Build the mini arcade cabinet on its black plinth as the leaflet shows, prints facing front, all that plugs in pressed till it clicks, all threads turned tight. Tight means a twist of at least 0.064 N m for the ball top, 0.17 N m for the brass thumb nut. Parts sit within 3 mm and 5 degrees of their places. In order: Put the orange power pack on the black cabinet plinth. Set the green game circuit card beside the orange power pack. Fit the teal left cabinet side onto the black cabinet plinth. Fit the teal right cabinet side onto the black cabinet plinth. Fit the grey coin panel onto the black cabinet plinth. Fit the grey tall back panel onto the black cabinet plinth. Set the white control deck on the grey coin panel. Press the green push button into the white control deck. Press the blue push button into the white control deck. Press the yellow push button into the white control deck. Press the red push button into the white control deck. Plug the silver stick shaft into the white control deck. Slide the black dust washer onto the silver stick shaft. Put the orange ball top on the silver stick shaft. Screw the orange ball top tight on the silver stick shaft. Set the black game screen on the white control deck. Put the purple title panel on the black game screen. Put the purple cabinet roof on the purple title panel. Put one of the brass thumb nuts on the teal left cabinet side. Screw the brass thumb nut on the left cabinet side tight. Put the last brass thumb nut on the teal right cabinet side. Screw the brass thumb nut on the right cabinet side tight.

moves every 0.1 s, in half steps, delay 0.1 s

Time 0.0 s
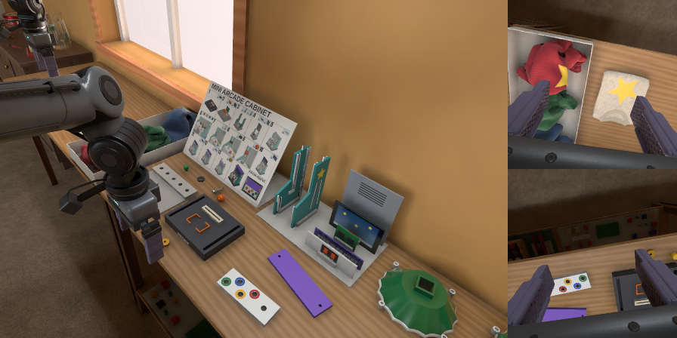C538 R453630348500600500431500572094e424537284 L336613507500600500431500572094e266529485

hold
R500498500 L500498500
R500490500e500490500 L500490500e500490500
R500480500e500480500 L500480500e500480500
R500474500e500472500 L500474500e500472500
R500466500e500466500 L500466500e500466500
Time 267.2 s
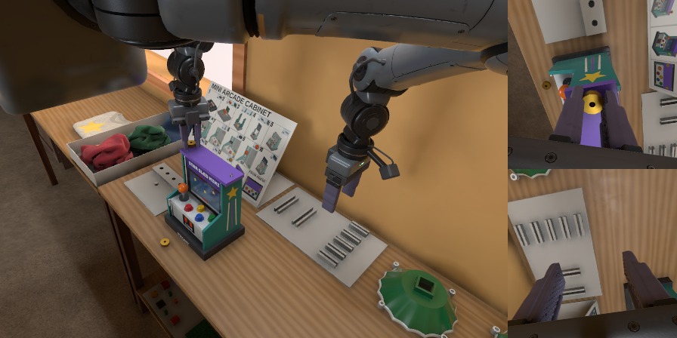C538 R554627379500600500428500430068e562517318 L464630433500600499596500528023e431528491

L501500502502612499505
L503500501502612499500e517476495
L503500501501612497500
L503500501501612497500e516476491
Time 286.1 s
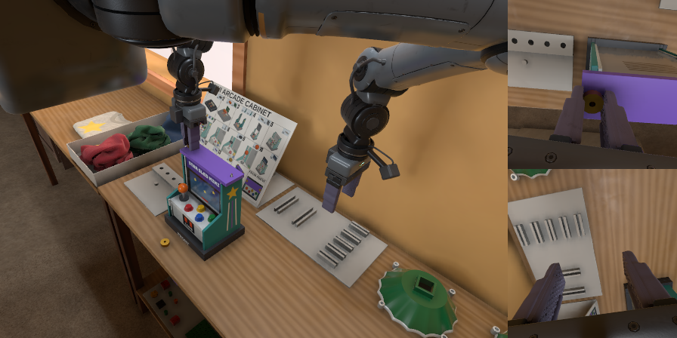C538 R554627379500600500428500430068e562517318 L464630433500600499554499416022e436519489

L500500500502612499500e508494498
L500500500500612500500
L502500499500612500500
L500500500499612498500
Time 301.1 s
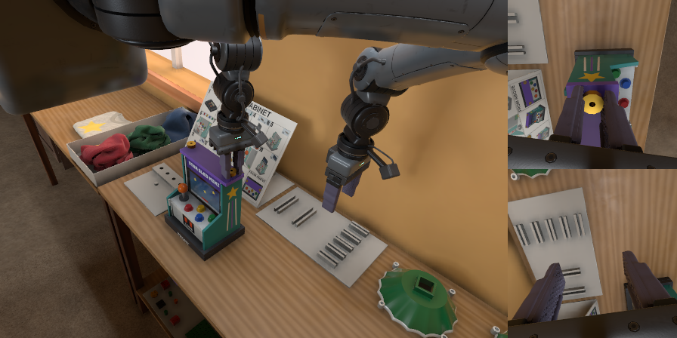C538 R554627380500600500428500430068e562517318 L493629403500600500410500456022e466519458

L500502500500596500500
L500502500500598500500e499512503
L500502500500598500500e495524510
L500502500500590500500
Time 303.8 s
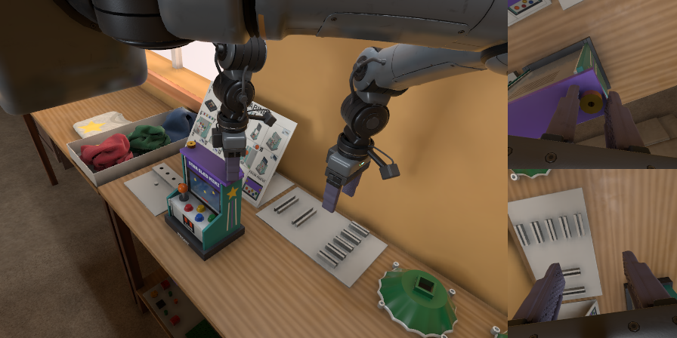C538 R554627379500600500428500430068e562517318 L493629403500600500528500404031e462531462

L500500500500388500500e500500500
L500500500500388500500e503494497
L502498499500388500500e503494497
L500500500500386500500e501502497
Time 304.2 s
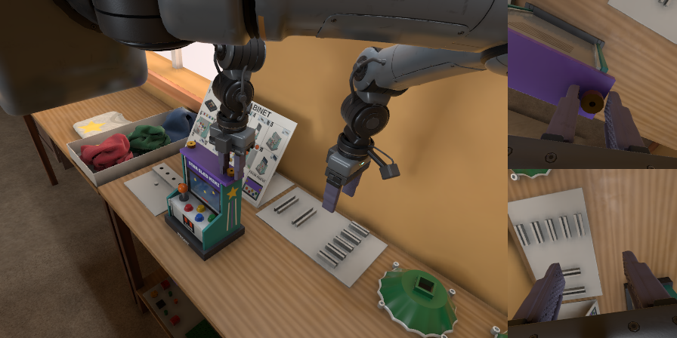C538 R554627380500600500428500430068e562518318 L493629403500600500586500449031e462531463

L500500500500388500500e501500497
L498500501500388500500e500500500
L500500500501388502500e503494497
L500500500501388502500e501502497
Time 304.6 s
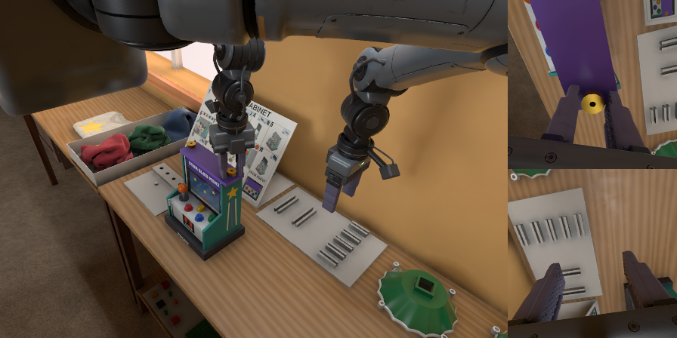C538 R554627380500600500428500430068e562518318 L493629403500600500590500543031e462530463

L500500500500386500500e500500500
L498500501500386500500e497506503
L500500500500396500500e500500500
L502500499500436500500
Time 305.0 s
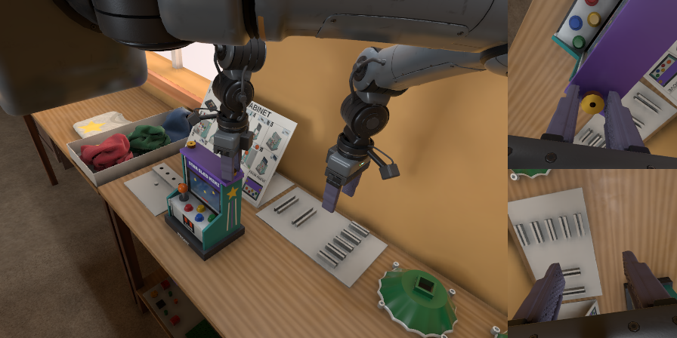C538 R554627380500600500428500430068e562518318 L493629403500600500526500597031e462531462

L500500500
Le502494499
L500500500500500500500
hold
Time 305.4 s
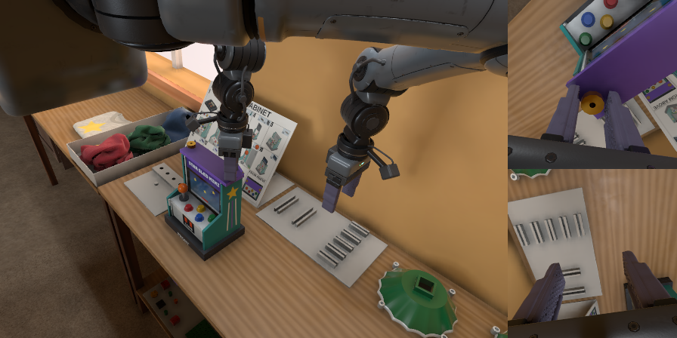C538 R554627380500600500428500430068e562518318 L493629403500600500508500600031e462530462

L500500500500502500496
L500500500500508500500
L500500500500520500496
L500500500500556500500
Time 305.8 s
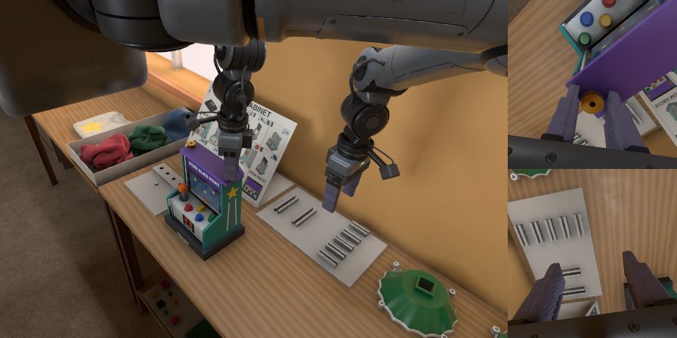C538 R554627380500600500428500430068e562518318 L493629403500600500512500599031e463530462

L500500500500592500496
L500500500500608500500e513460488
L499500498500612500496
L500500500500612500500
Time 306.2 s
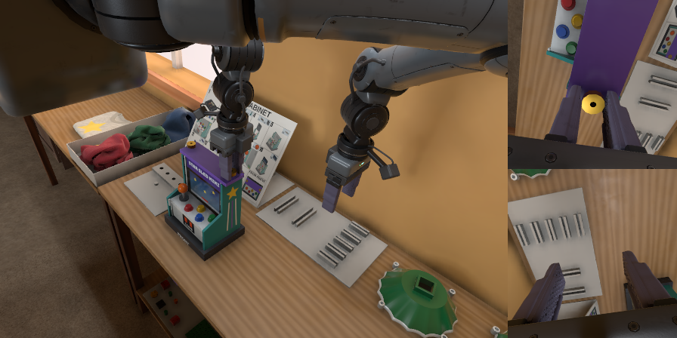C538 R554627380500600500428500430068e562518318 L493629403500600500573500568027e464524460

L500500500500612500500
L500500500500612500496
L500500500500612500500e501498497
L500500500500612500496e499508503
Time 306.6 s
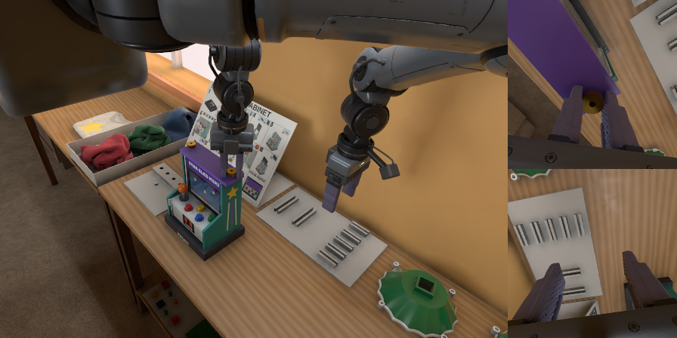C538 R554627380500600500428500430068e562518318 L493629403500600500600500499024e467517457

L500500500500612500505e499508503
L500500500500612500500e501498497
L500500500500612500500e501500497
L500500500500612500500e499508503
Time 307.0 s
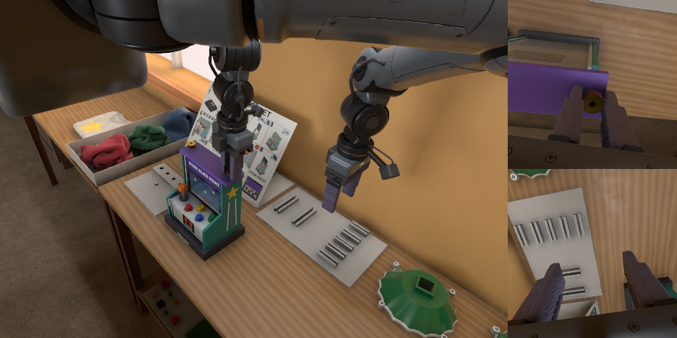C538 R554627380500600500428500430068e562518318 L493629403500600500564500423024e466518458

L499500498500612500500
L499500498500614500500e501502497
Re501498502 L499500498500614500500e497508503
L499500498500612500500
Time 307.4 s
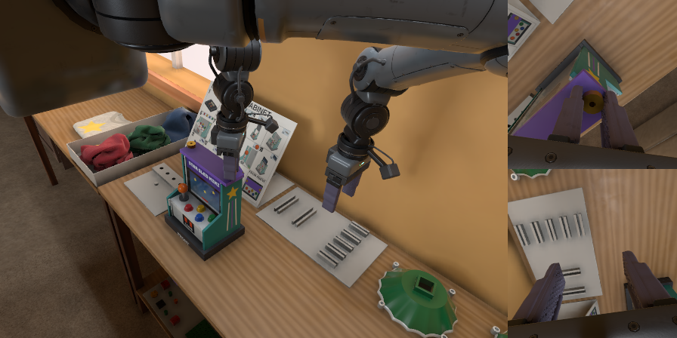C538 R554627380500600500428500430068e562518318 L493629403500600500472500404024e466518458

L499500498501612502500
L499500498500612500500e500506500
L499500498498612501500e492528515
L499500498498612501500e495512506
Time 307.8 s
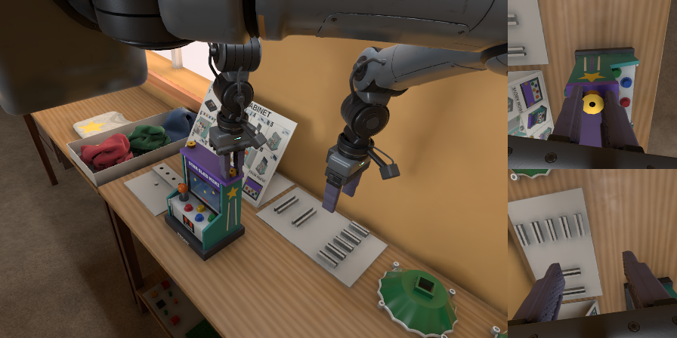C538 R554627380500600500428500430068e562517318 L493629403500600500409500459024e467516457

L499500498500612500500
L499500498500614500500e505490494
L499500498498606501500
L499500498498564501500
